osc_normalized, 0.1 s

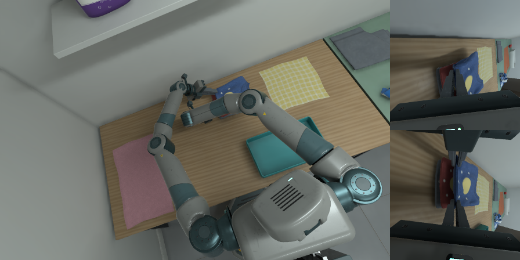R 659 15 80, 26 -70 -67, -11 -71 70, 6. L 790 14 80, 6 -71 -70, -3 -70 71, 7. Base. Camera 97 115 1207, 41 7 -91, -30 -93 -20

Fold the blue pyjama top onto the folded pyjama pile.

[-0.004, 0.001, -0.005, 0.000, 0.000, 0.000, 0.90, 0.002, 0.007, -0.007, 0.000, 0.000, 0.000, 0.90, 0.000, 0.000, 0.000]
